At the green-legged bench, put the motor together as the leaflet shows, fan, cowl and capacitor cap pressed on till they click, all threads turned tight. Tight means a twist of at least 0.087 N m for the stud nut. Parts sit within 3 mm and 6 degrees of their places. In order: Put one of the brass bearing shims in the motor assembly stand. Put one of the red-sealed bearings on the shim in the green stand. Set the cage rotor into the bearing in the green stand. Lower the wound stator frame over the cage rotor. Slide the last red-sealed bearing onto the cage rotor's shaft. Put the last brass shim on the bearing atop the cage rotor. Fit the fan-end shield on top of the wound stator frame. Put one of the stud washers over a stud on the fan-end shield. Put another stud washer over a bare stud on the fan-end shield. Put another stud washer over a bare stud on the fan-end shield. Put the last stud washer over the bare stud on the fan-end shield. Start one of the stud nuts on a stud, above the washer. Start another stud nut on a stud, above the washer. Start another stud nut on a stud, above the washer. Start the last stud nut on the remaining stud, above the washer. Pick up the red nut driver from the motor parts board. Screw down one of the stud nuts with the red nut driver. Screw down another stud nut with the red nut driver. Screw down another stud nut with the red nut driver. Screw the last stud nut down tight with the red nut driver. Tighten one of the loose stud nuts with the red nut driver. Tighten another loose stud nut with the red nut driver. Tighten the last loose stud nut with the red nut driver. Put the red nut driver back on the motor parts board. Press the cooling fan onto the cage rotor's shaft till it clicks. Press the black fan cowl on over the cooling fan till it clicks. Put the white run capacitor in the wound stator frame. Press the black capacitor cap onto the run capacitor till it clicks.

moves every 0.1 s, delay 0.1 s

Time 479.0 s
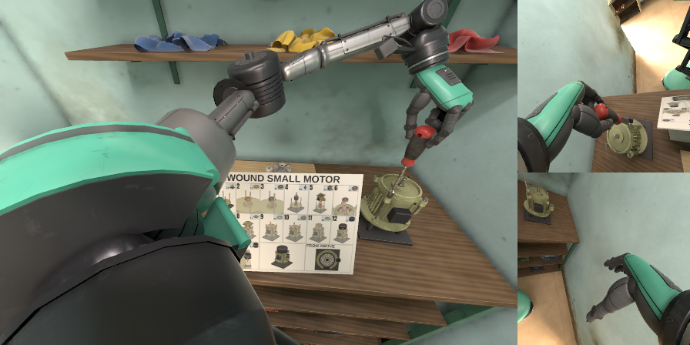C539 R609524184500600500576500565096t515488623i521606624m504606625r487607622l472604602e564535115 L593547341509599504455500589014t515473624i515433625m507455563r490457556l478458551e507520341 E557539

L500497498505531504500
L499496499
L498495500500497501500
L498494501498481499500e480499516
L498495501496467497500e461502529
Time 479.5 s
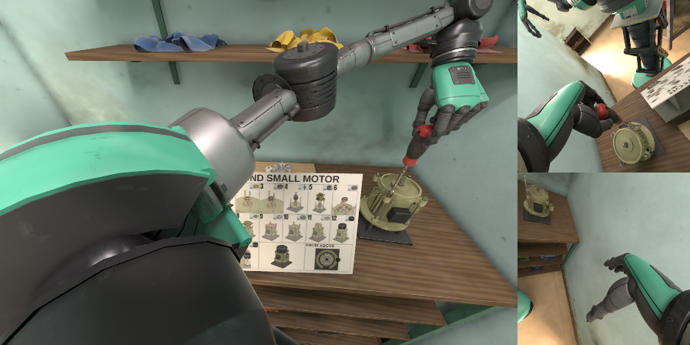C539 R609524184500600500576500565096t515488623i521606624m504606625r487607622l472604602e564535116 L593546341507599508507492599014t515473624i515433625m507455563r490457556l478458551e522517330 E557539

L498497501494453496500
L498499501491443495500
L498499500490438494500e430507527
L498499499490438493500
L498499498491443493500
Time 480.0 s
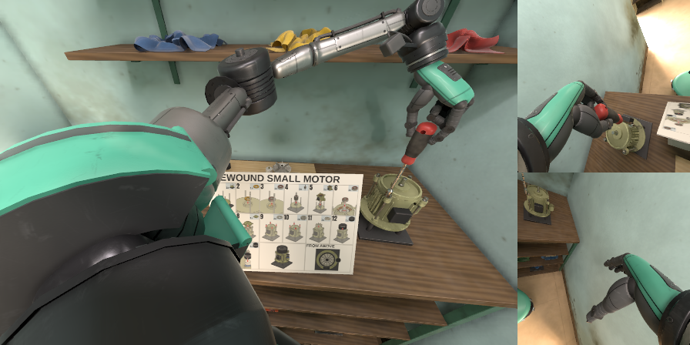C539 R609524184500600500576500565096t515488623i521606624m504606625r487607622l472604602e564535115 L593545341509600503432503573014t515473624i515433625m507455563r490457556l478458551e496520345 E557539

L499499499492447494500
L500499499493450495500e472489500
L500499499493451495500
L500499499493451495500
L499500500493449495500e506483495
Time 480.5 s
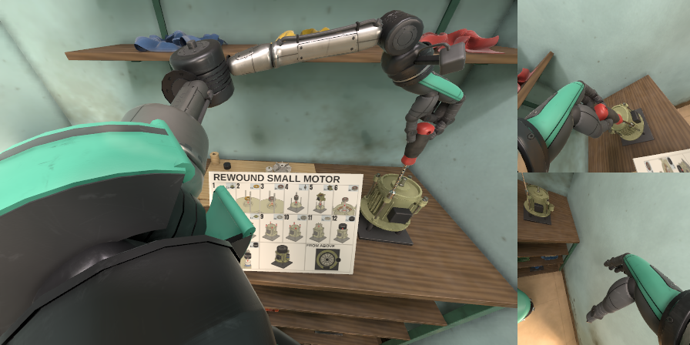C539 R609524184500600500576500565096t515488623i521606624m504606625r487607622l472604602e564535115 L593545341515599501401515497014t515473624i515433625m507455563r490457556l478458551e478516347 E557539

L500499500493447495500
L500499500493443495500
L500499500493439495500e544479486
L500499500493437495500
L501499500492438496500e555482476
